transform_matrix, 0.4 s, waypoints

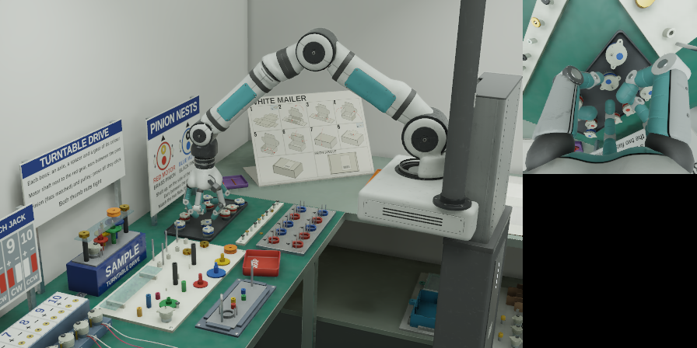R 660 128 57, 0 0 -100, 100 -9 0, 41, tips 0 -28 146, 26 -8 109, 17 23 147, -17 23 147, -26 -8 109. Camera -348 1736 885, 43 -83 -35, -89 -46 0
matrix: 0.093 0.996 0.002 0.660 0.996 -0.093 -0.003 0.128 -0.003 0.002 -1.000 0.057; gripper: 0.041; thumb: 0.000 -0.028 0.146; index: 0.026 -0.008 0.109; middle: 0.017 0.023 0.147; ring: -0.017 0.023 0.147; little: -0.026 -0.008 0.109

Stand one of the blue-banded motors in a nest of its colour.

matrix: 0.093 0.996 0.005 0.661 0.996 -0.093 -0.003 0.128 -0.002 0.005 -1.000 0.027
